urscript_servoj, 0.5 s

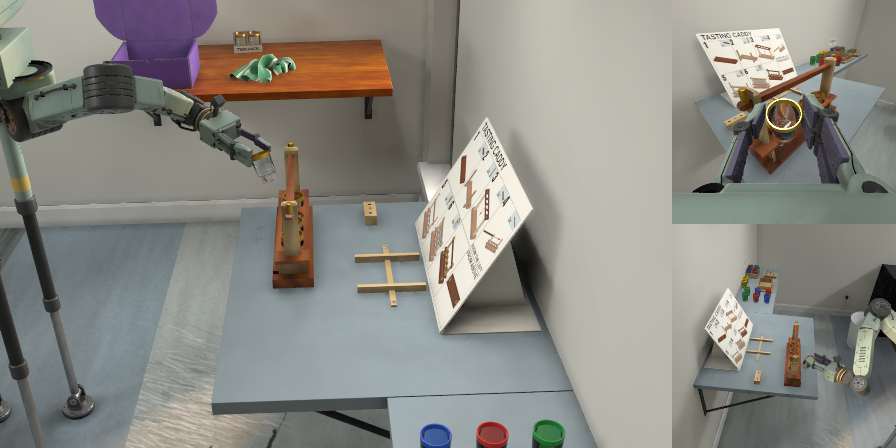R joints 48 113 -107 133 -147 113 130, 742 -82 181, 71 -68 -18, -70 -71 -6, 46. Torso joints 616. Base. Camera 906 -1774 942, 1 87 -49, 100 -2 -2
servoj([0.8333, 1.9783, -1.8672, 2.3174, -2.5570, 1.9788, 2.2681])
rq_move(157)
set_torso([0.616])
set_base([0.000, 0.000, 0.0000])

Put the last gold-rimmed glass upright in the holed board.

servoj([0.9413, 1.9567, -2.0121, 2.2707, -2.7225, 1.8561, 2.3037])
rq_move(172)
